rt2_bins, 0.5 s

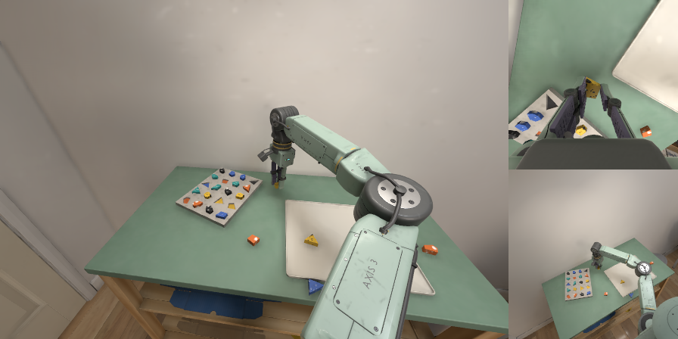R 821 -19 70, 0 -1 -100, -88 -48 0, 23. Base. Camera 245 10 491, 84 10 -54, 11 -99 0

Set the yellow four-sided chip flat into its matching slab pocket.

0 112 157 127 128 130 55 218 128 128 128
